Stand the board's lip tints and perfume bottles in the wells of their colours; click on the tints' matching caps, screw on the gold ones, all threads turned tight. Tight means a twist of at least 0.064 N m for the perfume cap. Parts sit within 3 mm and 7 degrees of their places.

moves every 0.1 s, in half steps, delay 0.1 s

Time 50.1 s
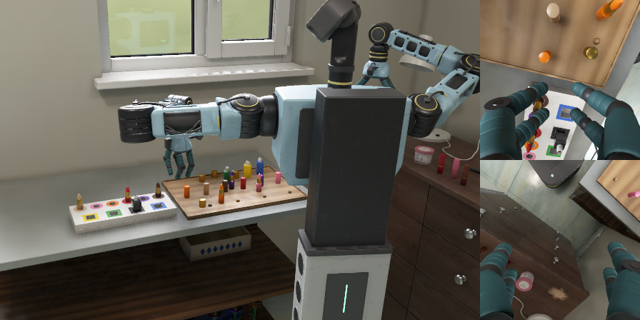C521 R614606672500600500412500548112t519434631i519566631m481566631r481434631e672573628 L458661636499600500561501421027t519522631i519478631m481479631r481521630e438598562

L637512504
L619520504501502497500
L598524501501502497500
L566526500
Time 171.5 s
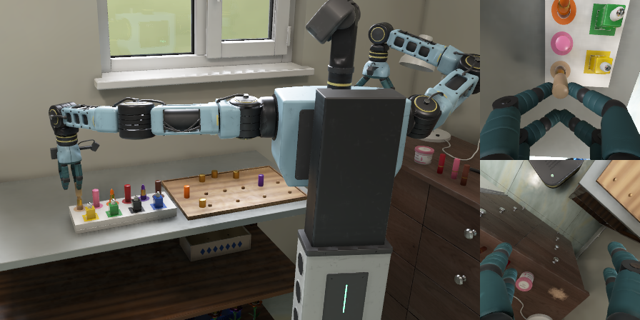C521 R614606672500600500412500548112t519434631i519566631m481566631r481434631e672573627 L376663609500600500546500411012t519514630i519486630m481495627r481505627e437596564

L504512498
L504512498
L502512499t499476488i501538473
L502512499i501538473
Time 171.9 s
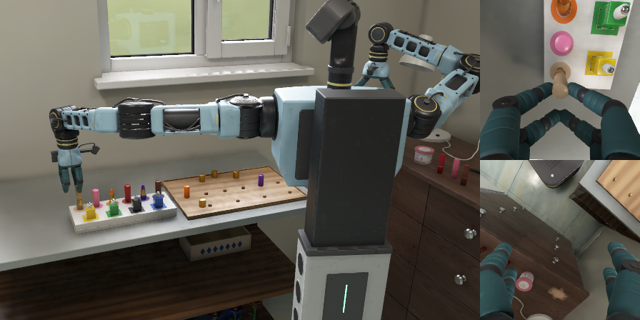C521 R614606672500600500412500548112t519434631i519566631m481566631r481434631e672573627 L377665609500600500546500411012t519514630i519486630m481495627r481505627e437596564

L501512497i501538473
L501512497i501538473
L501512497i501538473
L502512499i501538473
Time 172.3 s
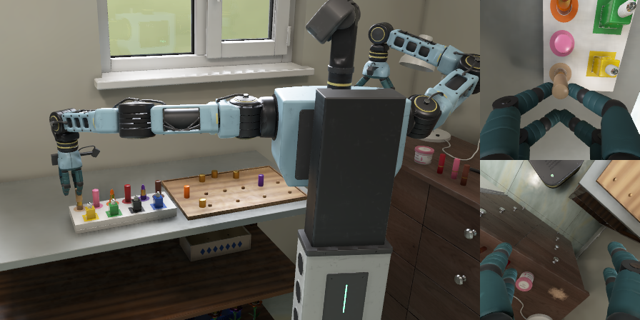C521 R614606672500600500412500548112t519434631i519566631m481566631r481434631e672573627 L376668609500600500546500411012t518514630i519486630m481495627r481505627e437597565

L504514498i501538473
L504514498t501476488i501538473
Li501538473
L501504497i501538473
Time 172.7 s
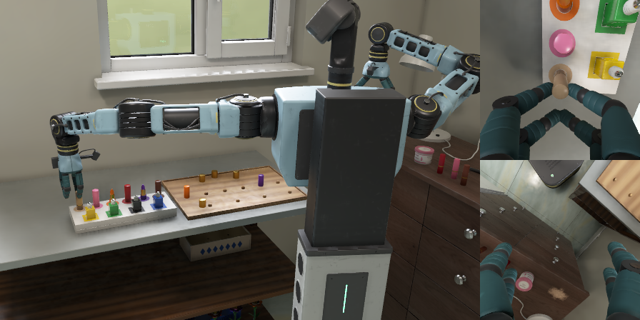C521 R614606672500600500412500548112t519434631i519566631m481566631r481434631e672573627 L377670609500600500546500411012t518514630i519486630m481495627r481505627e437597565

hold
L502502499
hold
hold
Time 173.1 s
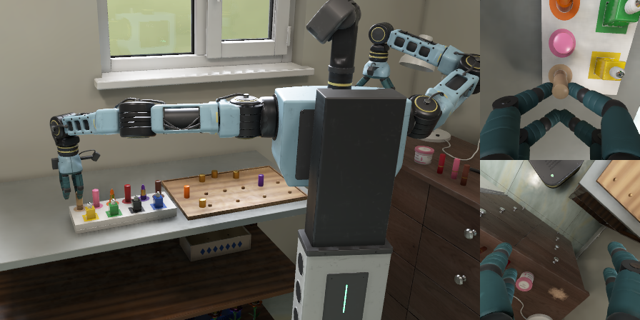C521 R614606672500600500412500548112t519434631i519566631m481566631r481434631e672573627 L376670609500600500546500411012t519515630i519486630m481495627r481505627e437597566

L501498497i501538473
Li501538473
Li501538473
Li501538473
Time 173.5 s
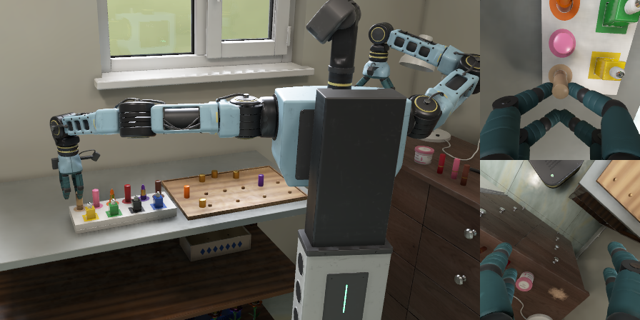C521 R614606672500600500412500548112t519434631i519566631m481566631r481434631e672573627 L376670609500600500546500411012t519515630i519486630m481495627r481505627e437597566

Li501538473
Li501538473
Lr500474481
Lm500525481r500475481
hold
Lt500487495i500522489m500512492r500488492
L502500499t500499500i500500499m500497500r500503500
L502502499t500502500i500498500m500494500r500506500
Lt500504500i500496500m500492501r500508501
Lt500507500i500494500m500488502r500512502
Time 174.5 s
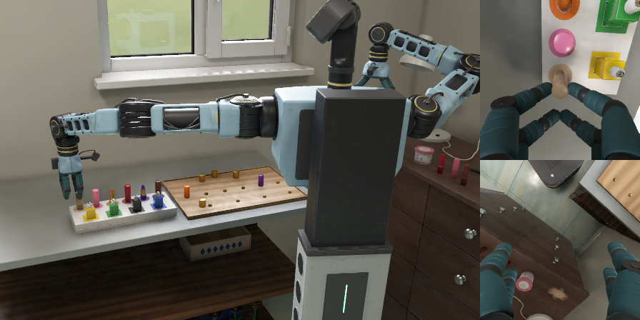C521 R614606672500600500412500548112t519434631i519566631m481566631r481434631e672573627 L376671609500600500546500411017t519517630i519484631m481491627r481509627e437597566

Lt500508500i500494500m500488502r500512502
Lt500503500m500490502r500510502
Lm500494502r500506502
L504496498
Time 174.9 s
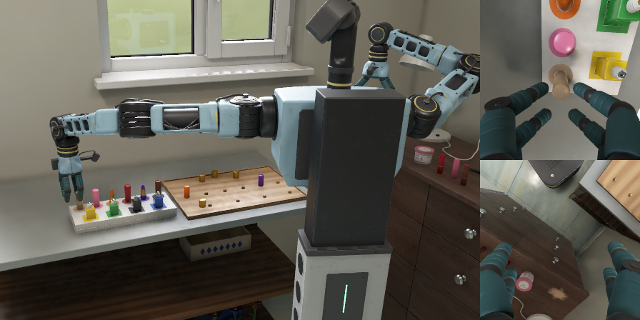C521 R614606672500600500412500548112t519434631i519566631m481566631r481434631e672573627 L376671609500600500546500411029t519523631i519478631m481479629r481521629e437597566

hold
L502494499
L502492499t500500501
L502480499
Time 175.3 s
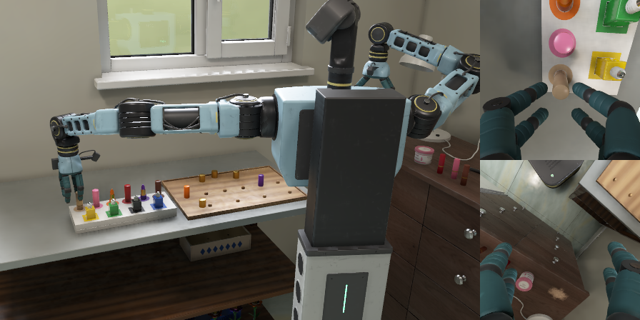C521 R614606672500600500412500548112t519434631i519566631m481566631r481434631e672573627 L376671609500600500546500411029t519522631i519477631m481477631r481523631e437597566

L504464498r500499500
L504458498t500489500i500511501m500511501r500489501
L504466498t500488500
L504480498t500494499i500511500m500511500r500489500
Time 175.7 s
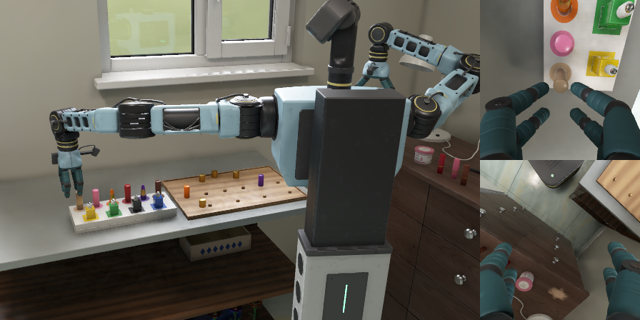C521 R614606672500600500412500548112t519434631i519566631m481566631r481434631e672573627 L377666609500600500546500411019t519517632i519482631m481481631r481519631e437596564

L504492498t500496500
L502500499t500494500i500506500m500506500r500494500
L502504499t500495500i500505500m500505500r500495500
L502508499t500494500i500505500m500505500r500495500
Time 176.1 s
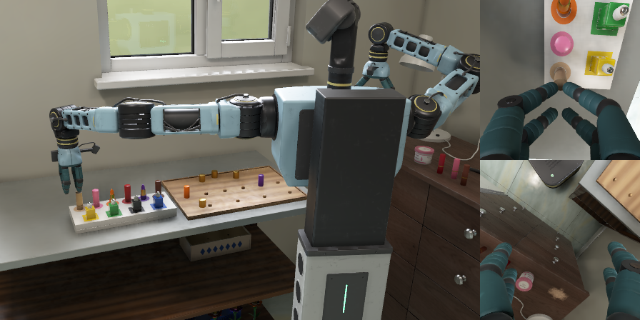C521 R614606672500600500412500548112t519434631i519566631m481566631r481434631e672573627 L377665609500600500546500411001t519508631i519492631m481491631r481509631e437596564

L504514498t500498499i500502499m500503499r500498499
L503518496t500494497i500508496m500508496r500492496
L503522496t500490495i500516492m500515492r500485492
L501524497t500492497i500514494m500512494r500488494
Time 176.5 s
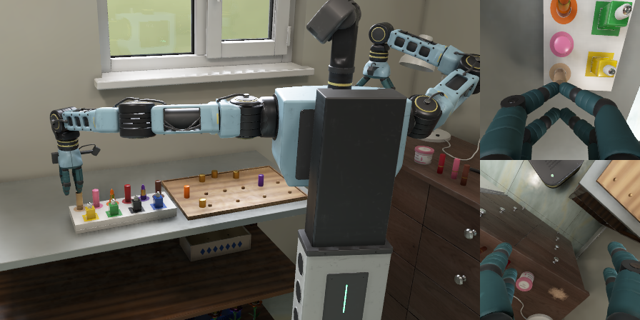C521 R615606672500600500412500548112t519434631i519566631m481566631r481434631e672573627 L377666609500600501546500411000t519505630i519493630m481494630r481506630e437596564

L499526498t500495499i500509497m500508497r500492497
L496526497
hold
hold
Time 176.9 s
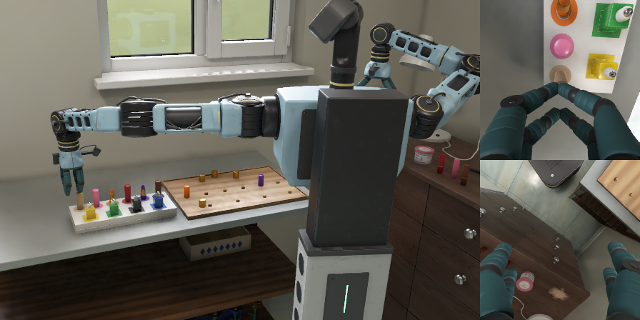C521 R615607672500600500412500548112t519434631i519566631m481566631r481434631e672573627 L377667609500600501546501411000t518504629i519492631m481494631r481506631e437596565

hold
L496506495
L496488495
L496478497t500501500i500506498m500504498r500496498
L502470499t500506500i500499499m500497499r500503499
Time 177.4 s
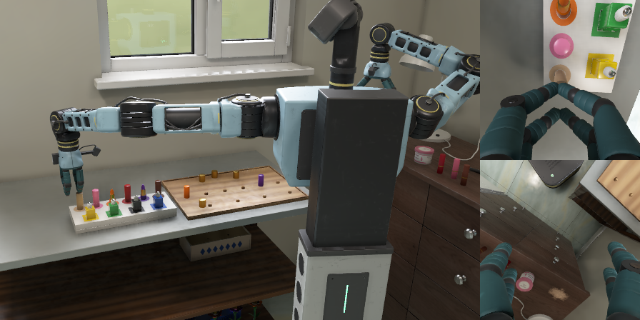C521 R615607672500600500412500548112t519434631i519566631m481566631r481434631e672573627 L377666609501600501546500411000t518504630i519492631m481494631r481506631e437596565

L534464511499494503500t500508500i500494500m500492500r500507500
L566464522501486502500m500493500
L593472534500476500500t500515501i500484501m500484501r500516501
L608482542500468500500
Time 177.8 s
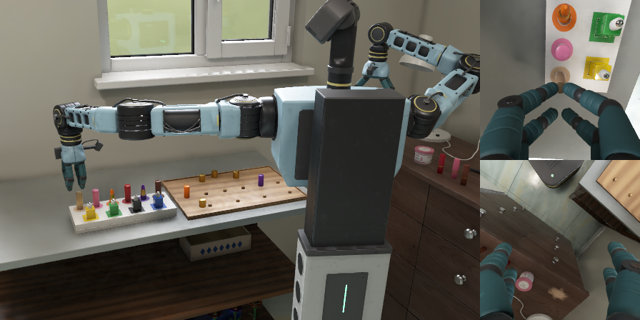C521 R614606672500600500412500548112t519434631i519566631m481566631r481434631e672573627 L382661611499600500550500413009t519513631i519488631m481488631r481512631e438595558

L617490547499462498500i500490500r500510500e511504466
L621496547499458498500
L621496547501456497500
L623498546502454499500
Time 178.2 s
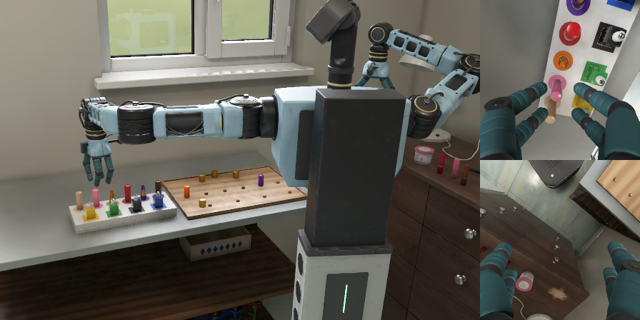C521 R614606672500600499412500548112t519434631i519566631m481566631r481434631e672573627 L398660618499600500564500423031t519524631i519477631m481476631r481524631e439596554

L622498544502452499500
L621500545501452497500
L621500547501452497500
L621500547501452497500
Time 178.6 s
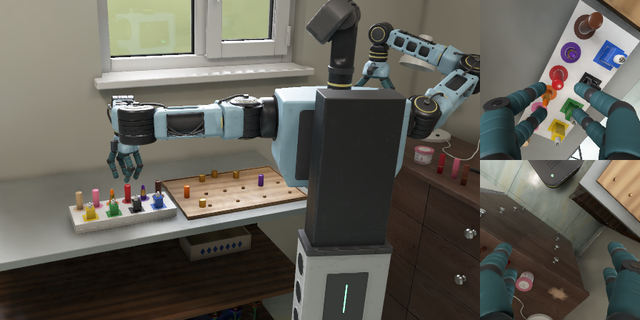C521 R614606672500600500412500548112t519434631i519566631m481566631r481434631e672573627 L417660625499600500582501442032t519524631i519476631m481476631r481524631e440595552

L624500548501454497500
L624500548501456497500
L625504550499458498500
L623512551499460498500
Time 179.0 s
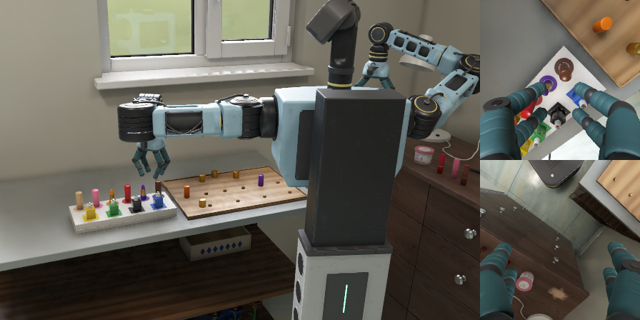C521 R614606672500600500412500548112t519434631i519566631m481566631r481434631e672573627 L438660634499600500595501468032t519524631i519476631m481476631r481524631e438595560

L618526549500464500500
L604540544502470499500
L573554528
L542562514
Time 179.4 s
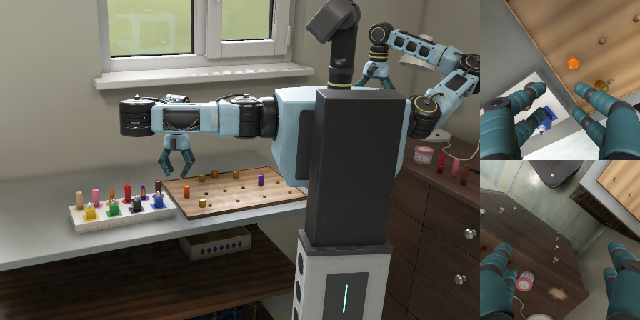C521 R614606672500600500412500548112t519434631i519566631m481566631r481434631e672573627 L455663642499600500599501485032t519524631i519476631m481476631r481524631e437596568

L517554503
L506540499
L501522497
hold
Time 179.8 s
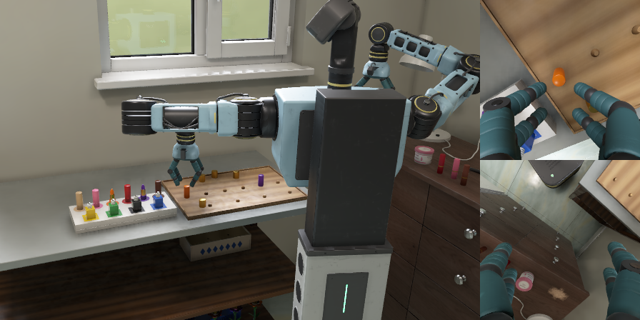C521 R614606672500600500412500548112t519434631i519566631m481566631r481434631e672573627 L460672644500600500599500489032t519524631i519476631m481476631r481524631e437597573

hold
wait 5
L499500498
hold
hold
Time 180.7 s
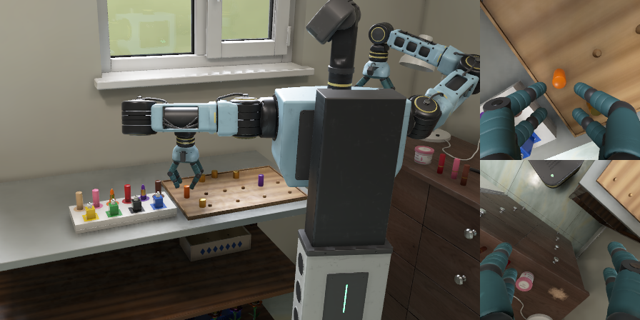C521 R614606672500600500412500548112t519434631i519566631m481566631r481434631e672573627 L460674644500600500599500489032t519524631i519476631m481476631r481524631e437597573

hold
L500516500t500499500i500501500m500501500
L500534500t500494498i500509497m500509497r500492498
L500538500t500495500i500505500m500506500r500495500
L502532499t500489500i500512500m500512500r500489500
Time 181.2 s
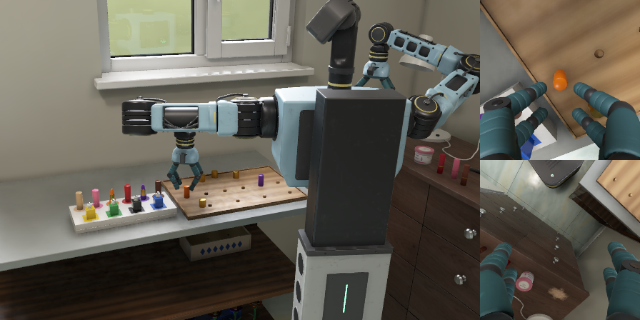C521 R614606672500600500412500548112t519434631i519566631m481566631r481434631e672573627 L459677644500600500599500489025t519521630i519480630m481479630r481521630e437598575

Lt500493500i500506500m500506500r500493500
Lt500489496i500517493m500517493r500483494
Lt500482490i500530483m500527484r500472484
Lt500477486i500537475m500532478r500468478
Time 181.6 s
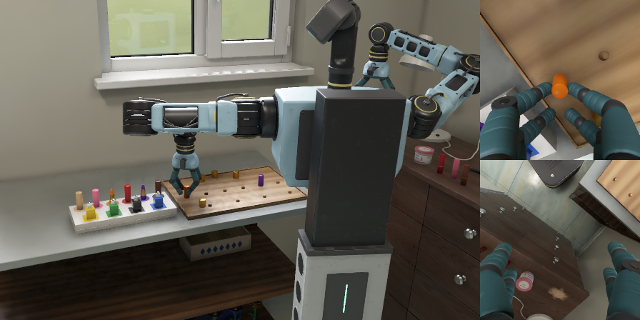C521 R614606672500600500412500548112t519434631i519566631m481566631r481434631e672573627 L459680644500600500599500488014t519515630i519485631m481492628r481508628e437599575

L500502500t500477488i500536477m500524483r500475483
Lt500476488i500537476m500525483r500475483
L499494498t500477489
L501462497
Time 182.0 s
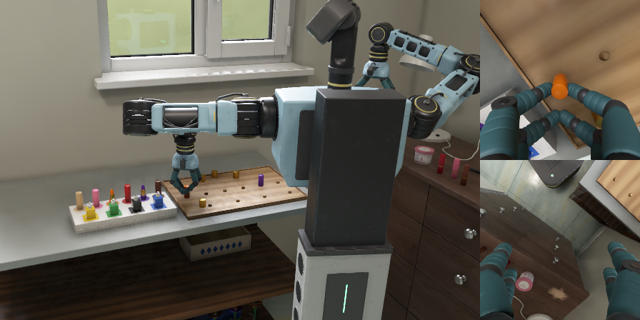C521 R614606672500600500412500548112t519434631i519566631m481566631r481434631e672573627 L459680644500600500599500488012t519514629i519486630m481495626r481505626e437599575

L501424497
L499388498
L492374493
L461390478500496500500
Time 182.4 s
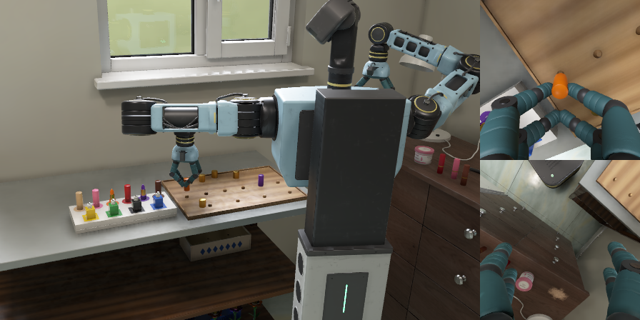C521 R614606672500600499412500548112t519434631i519566631m481566631r481434631e672573627 L459671644500600501599500489012t519514629i519486630m481495626r481505626e437597572

L427416461500494500500
L398446446497490499500
L381468439497490499500
L377484436498488501500e510496436
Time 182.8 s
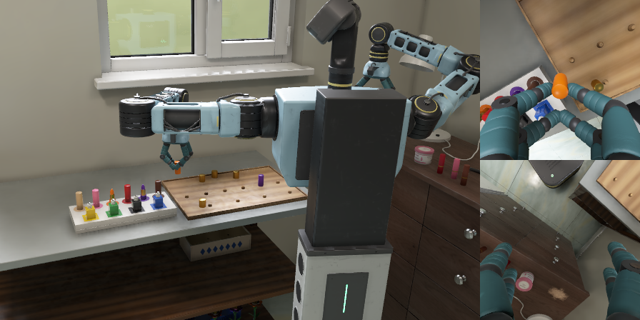C521 R614606672500600499412500548112t519434631i519566631m481566631r481434631e672573627 L450656639500600501600500491012t519514629i519486630m481495626r481505626e437595563

L375492435498486501500e510502442
L377498436501486502500
L377500436501486502500
L378506438501488502500
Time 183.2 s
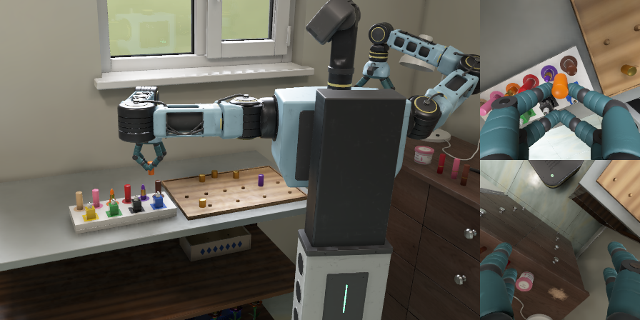C521 R614606672500600500412500548112t519434631i519566631m481566631r481434631e672574627 L430654629500600500600500498012t519514629i519486630m481495626r481505626e439594553

L383512440499488503500
L399520445
L420526456499494503500
L447528472
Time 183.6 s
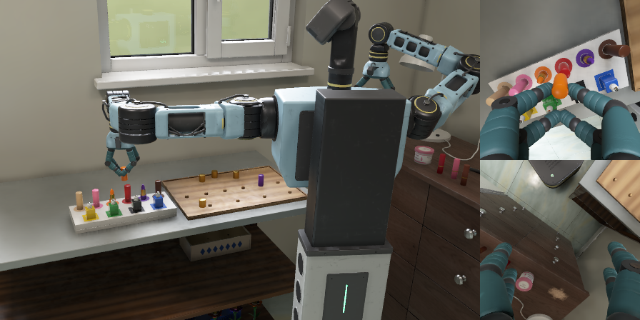C521 R614606672500600500412500548112t519434631i519566631m481566631r481434631e672574627 L411656620501600500600499505012t519514629i519486630m481495626r481505626e441594550

L473524484
L488516493
hold
L501502497
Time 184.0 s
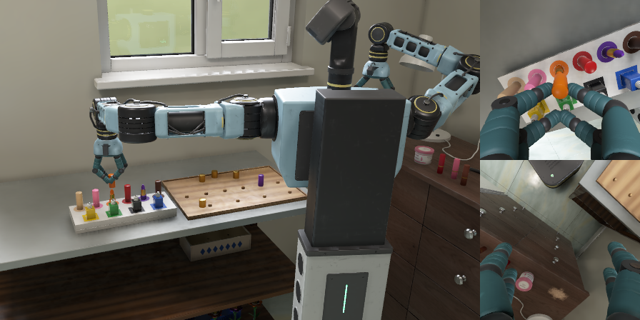C521 R614606672500600500412500548112t519434631i519566631m481566631r481434631e672574627 L404660617500600500600500506012t519514629i519486630m481495626r481505626e440594550

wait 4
Li500537475
L504496498
hold
hold
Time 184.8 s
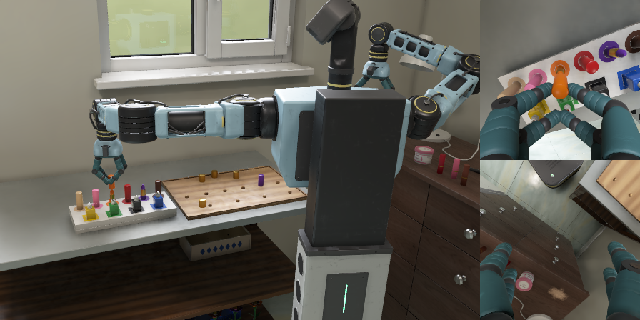C521 R614606672500600500412500548112t519434631i519566631m481566631r481434631e672574627 L404660616500600500600500506012t519514629i519486630m481495626r481505626e440594550

L502498499
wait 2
L502502499
L499506498
L499510498
L499510498
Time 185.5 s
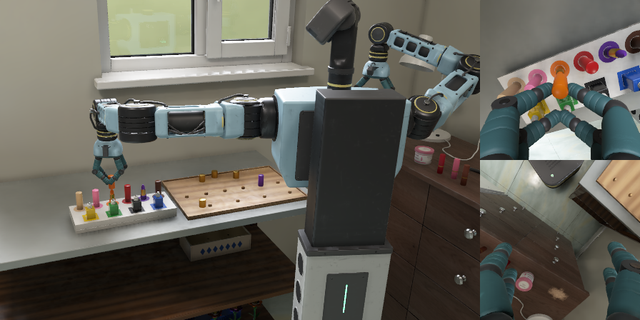C521 R614606672500600500412500548112t519434631i519566631m481566631r481434631e672574627 L404661617500600500600500506012t519514629i519486630m481495626r481505626e440594550

L502512499
L502512499
L502512499
L502512499
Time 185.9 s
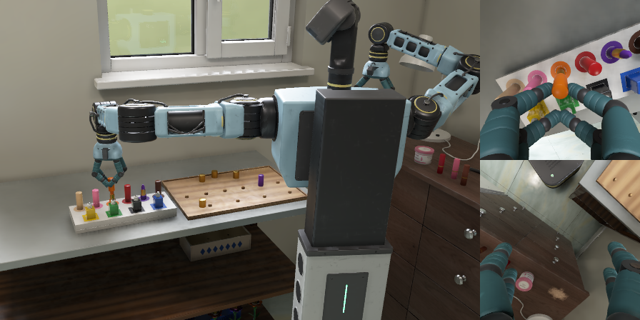C521 R614606672500600500412500548112t519434631i519566631m481566631r481434631e672574627 L403663617500600500600500506012t519514629i519486630m481495626r481505626e440594551

L503514496
L503514496
L501514497
L502512499
